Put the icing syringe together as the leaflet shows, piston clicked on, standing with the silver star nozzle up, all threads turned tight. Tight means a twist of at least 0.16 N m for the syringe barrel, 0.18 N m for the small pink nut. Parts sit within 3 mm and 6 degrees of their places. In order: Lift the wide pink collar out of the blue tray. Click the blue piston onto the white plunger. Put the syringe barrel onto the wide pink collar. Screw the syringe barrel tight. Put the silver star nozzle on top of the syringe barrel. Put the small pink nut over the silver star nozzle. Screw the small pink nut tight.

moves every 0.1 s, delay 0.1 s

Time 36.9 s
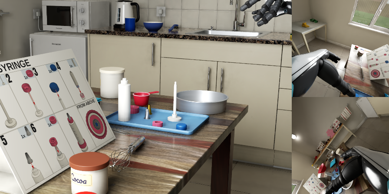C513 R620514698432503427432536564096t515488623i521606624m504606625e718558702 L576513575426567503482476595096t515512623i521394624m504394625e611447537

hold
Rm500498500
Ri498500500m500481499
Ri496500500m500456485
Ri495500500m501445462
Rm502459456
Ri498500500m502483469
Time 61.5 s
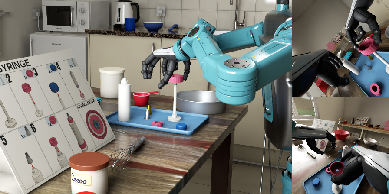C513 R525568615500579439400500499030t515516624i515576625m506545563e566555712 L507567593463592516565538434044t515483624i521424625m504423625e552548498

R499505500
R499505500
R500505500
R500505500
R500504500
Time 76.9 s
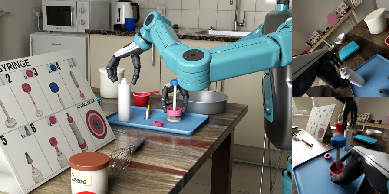C513 R525597615500579439400499499029t515516624i515575625m506545563e575570713 L482573612498600501594502467051t515486624i521420625m504420625e531548538

L500513500
L500506500
hold
L499500500
hold
Lt500493500i500505500m500505500
Lt500488500i500511500m500511500
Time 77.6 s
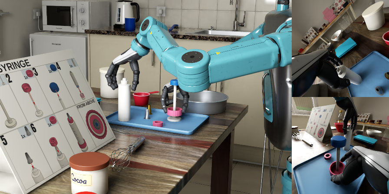C513 R525597615500579439400499499029t515516624i515575625m506545563e575570713 L482576612499600501594501467051t515486624i521420625m504420625e532550539

Lt500488500i500512500m500512500
Lt500498500i500501500m500501500
Lt501493498i499502499m500499499
Lt501486497i499505499m500501499
Lt501486497i500508499m500504499
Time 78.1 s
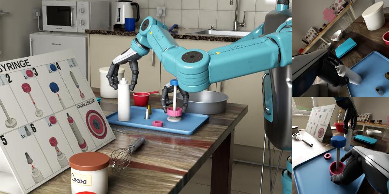C513 R525597615500579439400499499029t515516624i515575625m506545563e575570713 L482576612499600501594501467036t515478624i521427625m504426625e532550539

Lt501486497i500511498m500506498
Lm501507498
L500499500t501486497
L502490500
L505479500500499500500
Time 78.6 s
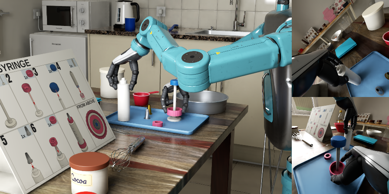C513 R525597615500579439400499499029t515516624i515575625m506545563e575570713 L482576612500600500594501467034t515477624i522428625m504427625e532549539

L515469501500494500500
L526465502500487500500
L534461503500477500500e494472515
L537461503500468500500e493458521
L536462503499464500500e495444523
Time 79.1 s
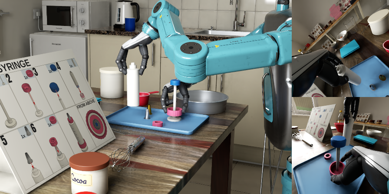C513 R525597615500579439400499499029t515516624i515575625m506545563e575570713 L491561613499600501599501484034t515477624i522428625m504427625e530542542

L535464503499465500500e502425521
L535463503500464499500e513410520
Re500500500 L537462501500461500500e525407524
L540471501500466500500e530425525
L542484502500475500500e526450520
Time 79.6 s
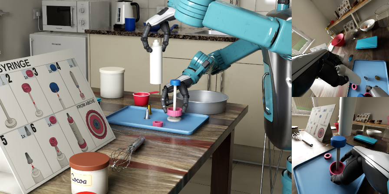C513 R525597615500579439400499499029t515516624i515575625m506545563e575570713 L510542614498600500589501546034t515477624i522428625m504427625e534504553

L535498502500485499500e518471514
L524506502500493499500e512482508
L512508501e508489504
Le503496501
hold
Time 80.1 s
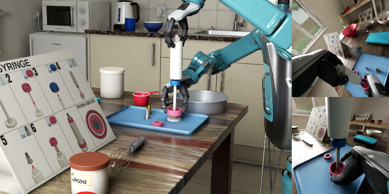C513 R525597615500579439400499499029t515516624i515575625m506545563e575570713 L525540614498600500574502567034t515477624i522428625m504427625e543488559

hold
hold
L499504501500500501500
L499509501500500502500e503496502
L500513501e506492502
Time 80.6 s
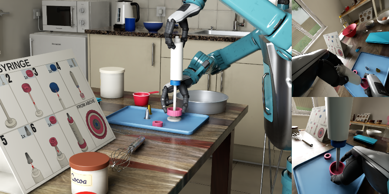C513 R525597615500579439400499499029t515516624i515575625m506545563e575570713 L525542615497600500574502567034t515477624i522428625m504427625e543488560

L500516500e507492504
L500527500e503498506
L499538500e496507507
L500541500
L500538499
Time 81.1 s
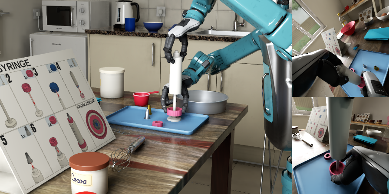C513 R525597615500579439400499499029t515516624i515575625m506545563e575570713 L525557615497600500574503567034t515477624i522428625m504427625e543489563

L500528500
L500518500
L500508500
hold
Rt500525495i503474493
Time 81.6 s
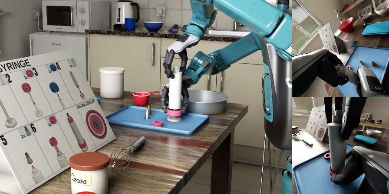C513 R525597615500579439400499499029t515516624i516575625m506545563e575570713 L525566614496600500574503567034t515477624i522428625m504427625e541493564

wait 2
L499501500499500500500
Rt500527494 L499502500498500500500
L499503501
Rt500528494i503473492 L500503501
L500504500
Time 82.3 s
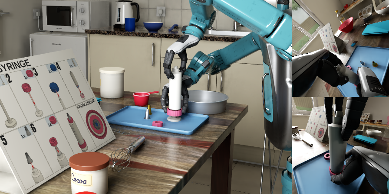C513 R525597615500579439400499499030t515516624i516575625m506545563e575570713 L525566615496600498574504567034t515477624i522428625m504427625e540493566

L500505499t502485497m500505499
L500505500
L500503500
Rt501529493i502472492 L499502500
hold
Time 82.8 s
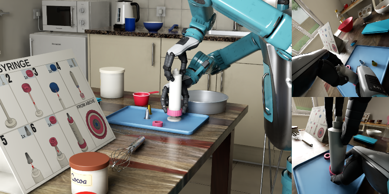C513 R525597615500579439400499500029t515516624i516575625m506545563e575570713 L525568615496600498574504567034t515477624i522428625m504427625e540494566

hold
hold
L500502500500512499500
L500502500500526499500
L501502499500542500500e499494468
L501502499500553500500
